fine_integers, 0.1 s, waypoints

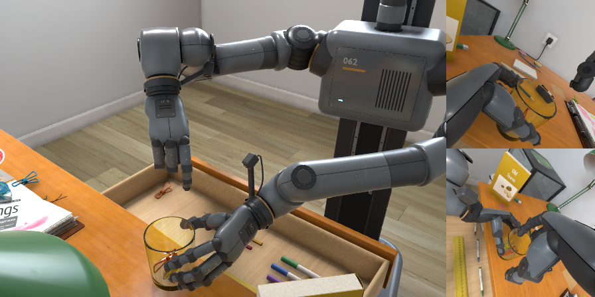R 677 -247 1000, 0 0 -100, 80 59 0, 45, tips 16 5 123, 27 89 125, 6 44 75, -13 40 66. L 751 -201 896, 35 -86 -37, -92 -38 0, 96, tips 17 12 122, 29 -103 124, 6 -106 125, -18 -104 121. Camera 1176 106 1404, -76 -40 -51, -46 89 0
67655,-24684,99998,-14142,-28034,-41,4524,1644,458,12335,2738,8855,12461,560,4409,7461,-1311,4017,6637,75051,-20055,89602,18167,-12183,12276,9600,1659,1204,12207,2879,-10345,12437,560,-10647,12451,-1768,-10353,12089

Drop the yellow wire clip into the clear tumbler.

65191,-25506,101073,-14076,-27985,-13,4601,1654,396,12332,2701,8909,12456,560,4410,7472,-1333,4029,6596,74029,-17388,90928,17904,-12046,12498,9600,1666,1283,12228,2875,-10595,12340,560,-10695,12444,-1758,-10744,12088
